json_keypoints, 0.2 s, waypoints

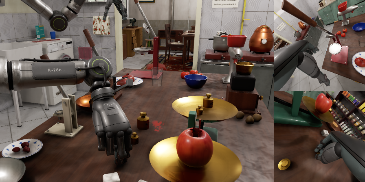R 389 -655 20, 0 0 -100, 0 -100 0, 4, tips 17 43 148, 29 64 150, 7 66 149, -11 48 74, -25 47 67. L 729 265 366, 0 0 -100, -100 0 0, 114, tips 18 13 147, 25 -124 148, 5 -124 149, -15 -125 145, -33 -123 122. Camera 190 -1195 403, 40 86 -32, 90 -43 -1
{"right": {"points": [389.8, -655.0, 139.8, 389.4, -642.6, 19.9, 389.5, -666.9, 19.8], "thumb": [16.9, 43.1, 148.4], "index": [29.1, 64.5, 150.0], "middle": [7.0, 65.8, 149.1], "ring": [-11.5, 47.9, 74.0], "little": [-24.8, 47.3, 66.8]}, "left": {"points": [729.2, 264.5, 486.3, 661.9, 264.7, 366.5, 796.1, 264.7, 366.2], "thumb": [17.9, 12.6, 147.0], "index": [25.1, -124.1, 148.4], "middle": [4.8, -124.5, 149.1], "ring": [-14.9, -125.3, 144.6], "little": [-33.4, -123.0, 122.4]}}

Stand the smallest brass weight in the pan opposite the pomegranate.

{"right": {"points": [406.0, -661.0, 162.8, 406.3, -651.1, 42.8, 406.5, -671.1, 42.8], "thumb": [19.2, 55.9, 144.7], "index": [26.9, 56.7, 147.2], "middle": [6.9, 61.1, 147.0], "ring": [-11.5, 47.9, 71.3], "little": [-24.4, 47.6, 64.5]}, "left": {"points": [728.8, 264.6, 486.6, 661.6, 264.7, 366.7, 795.8, 264.7, 366.6]}}
